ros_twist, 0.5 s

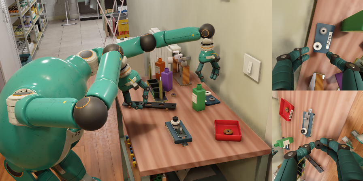R 418 21 161, 32 25 -91, -65 -65 -40, 12, tips 0 -15 145, 12 14 146, -12 14 146. L 625 448 104, 5 0 -100, -73 -68 -4, 46, tips 0 32 145, 12 -31 146, -12 -31 147. Base. Camera 752 -947 688, -31 85 -42, 95 31 -6

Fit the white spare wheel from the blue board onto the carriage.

right_twist: {linear: {x: 0.000, y: 0.000, z: 0.000}, angular: {x: 0.00, y: 0.00, z: 0.00}}
right_gripper: {position: 0.000}
right_thumb: {thumb_x: 0.000, thumb_y: 0.000, thumb_z: 0.000}
right_index: {index_x: 0.000, index_y: 0.000, index_z: 0.000}
right_middle: {middle_x: 0.000, middle_y: 0.000, middle_z: 0.000}
left_twist: {linear: {x: 0.001, y: 0.002, z: -0.095}, angular: {x: -0.03, y: 0.09, z: 0.00}}
left_gripper: {position: 0.046}
left_thumb: {thumb_x: 0.000, thumb_y: 0.000, thumb_z: 0.000}
left_index: {index_x: 0.000, index_y: 0.000, index_z: 0.000}
left_middle: {middle_x: 0.000, middle_y: 0.000, middle_z: 0.000}
cmd_vel: {linear: {x: 0.000, y: 0.000}, angular: {z: 0.000}}
